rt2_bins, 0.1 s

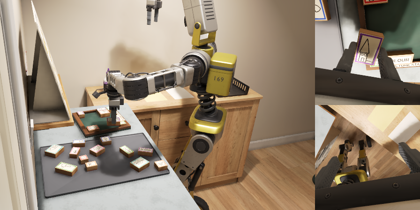R 387 -253 451, 0 0 -100, 0 -100 0, 110. L 374 273 72, 0 0 -100, 48 -88 0, 40. Base. Camera -180 1444 756, 25 -87 -42, -95 -31 7

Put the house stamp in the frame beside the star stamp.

0 128 128 128 128 128 128 0 131 124 126 127 128 145 182 128 128 128
